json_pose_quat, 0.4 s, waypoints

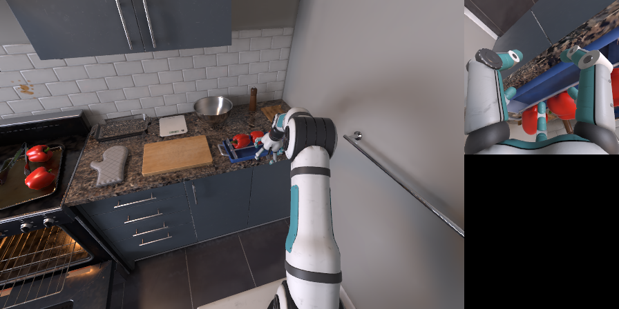R 752 -237 976, 34 1 -94, 94 3 34, 106, tips 0 -61 146, 58 -19 147, 36 50 147, -36 49 146, -58 -19 147. Base. Head -16 41. Camera 24 162 1678, 72 -21 -66, -28 -96 0
{"arm": {"position": [0.752, -0.237, 0.976], "rotation": [0.121, 0.684, 0.708, 0.125], "gripper": 0.106, "thumb": [0.000, -0.061, 0.146], "index": [0.058, -0.019, 0.147], "middle": [0.036, 0.050, 0.147], "ring": [-0.036, 0.049, 0.146], "little": [-0.058, -0.019, 0.147]}, "base": [0.000, 0.000, 0.000], "head": [-0.279, 0.722]}

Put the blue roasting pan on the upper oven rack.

{"arm": {"position": [0.752, -0.236, 0.924], "gripper": 0.107, "little": [-0.057, -0.018, 0.147]}}
